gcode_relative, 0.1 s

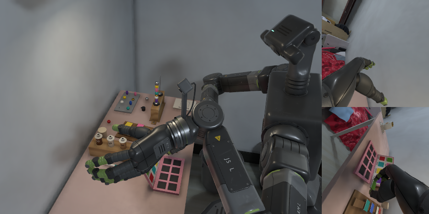R 419 80 49, 60 -4 -80, 7 100 0, 13, tips 15 27 124, 15 67 126, 6 44 67, -10 40 59, -21 40 53. L 445 469 417, 96 8 -25, 8 -100 1, 96, tips 15 12 123, 21 -106 124, 4 -106 125, -13 -107 122, -28 -104 102. Base. Camera 205 805 824, 27 -75 -60, -93 -36 3

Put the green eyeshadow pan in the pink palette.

T1 G91 G1 X-3.6 Y21.0 Z-1.2 A-0.1 B-0.1 C2.0 S0.0
